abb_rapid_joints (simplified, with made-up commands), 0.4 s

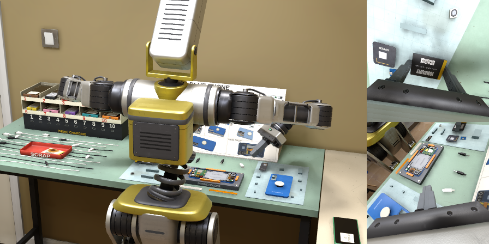R joints 71 52 -90 74 -49 88 -112, 403 -227 77, -45 62 -65, 81 59 0, 0. L joints 77 50 -103 114 -108 73 -111, 372 190 22, 0 0 -100, -3 100 0, 79. Torso joints 418. Base. Camera -1453 -405 871, 91 22 -34, 24 -97 1
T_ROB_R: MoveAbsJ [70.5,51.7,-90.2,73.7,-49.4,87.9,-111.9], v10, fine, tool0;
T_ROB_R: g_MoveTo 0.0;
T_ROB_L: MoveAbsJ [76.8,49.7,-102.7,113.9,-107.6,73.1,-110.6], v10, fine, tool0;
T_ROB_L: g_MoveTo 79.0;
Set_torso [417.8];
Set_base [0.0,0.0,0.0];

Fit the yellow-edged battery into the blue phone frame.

T_ROB_L: MoveAbsJ [78.8,49.8,-101.5,115.9,-105.7,75.4,-109.5], v20, fine, tool0;
T_ROB_L: g_MoveTo 73.0;
Set_base [-0.1,0.0,0.0];
